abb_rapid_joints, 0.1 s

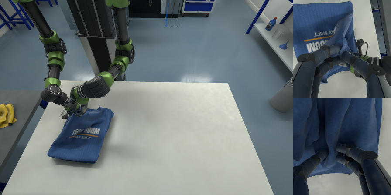R joints -19 -11 99 35 -75 106, 381 -61 861, 2 -6 -100, -3 -100 5, 17, tips 0 -38 146, 12 -3 143, -12 -6 143. L joints -7 -7 117 62 -92 87, 445 28 1045, 27 -41 -87, -29 -90 33, 0, tips 0 8 143, 12 -11 145, -12 -6 146. Torso joints 768. Base. Camera 766 426 1677, -58 -6 -81, -11 99 0
T_ROB_R: MoveAbsJ [-19.1,-10.5,99.1,34.9,-75.4,105.5], vmax, fine, tool0;
T_ROB_R: g_MoveTo 16.7;
T_ROB_R: Set_thumb [0.0,-38.2,145.7];
T_ROB_R: Set_index [11.5,-2.7,143.3];
T_ROB_R: Set_middle [-11.5,-6.0,143.1];
T_ROB_L: MoveAbsJ [-6.8,-7.0,117.4,61.8,-92.3,87.4], vmax, fine, tool0;
T_ROB_L: g_MoveTo 0.0;
T_ROB_L: Set_thumb [0.0,7.5,143.4];
T_ROB_L: Set_index [11.5,-11.2,145.5];
T_ROB_L: Set_middle [-11.5,-5.7,146.0];
Set_torso [768.1];
Set_base [0.0,0.0,0.0];

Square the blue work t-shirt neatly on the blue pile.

T_ROB_R: MoveAbsJ [-17.4,-10.9,98.5,39.7,-74.8,102.6], vmax, fine, tool0;
T_ROB_R: g_MoveTo 17.1;
T_ROB_R: Set_thumb [0.0,-38.9,145.7];
T_ROB_R: Set_index [11.5,-3.0,143.2];
T_ROB_R: Set_middle [-11.5,-6.3,142.9];
T_ROB_L: Set_thumb [0.0,-7.0,136.6];
T_ROB_L: Set_index [11.5,0.0,141.0];
T_ROB_L: Set_middle [-11.5,7.1,139.8];
Set_base [0.1,0.0,0.0];
